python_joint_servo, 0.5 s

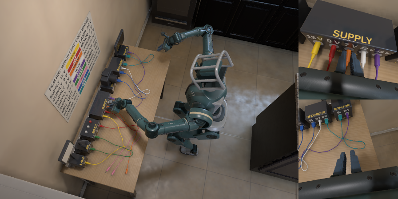R joints 113 82 -92 128 -102 79 47, 442 -333 982, 61 0 -79, -1 -100 0, 12. L joints 97 31 -114 76 -122 43 66, 698 196 829, 71 -1 -70, -1 -100 0, 12. Torso joints 266. Base. Camera 240 851 2429, 10 -44 -89, -97 -25 2
right.servo_j([1.975, 1.431, -1.599, 2.231, -1.773, 1.379, 0.828])
right.gripper.move(0.012)
left.servo_j([1.685, 0.548, -1.984, 1.327, -2.134, 0.750, 1.149])
left.gripper.move(0.012)
torso.move(0.266)
base.move(0.000, 0.000, 0.000)

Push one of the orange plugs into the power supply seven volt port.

right.servo_j([1.968, 1.429, -1.605, 2.228, -1.780, 1.371, 0.829])
left.servo_j([1.672, 0.514, -1.997, 1.259, -2.129, 0.712, 1.137])
left.gripper.move(0.000)
torso.move(0.268)
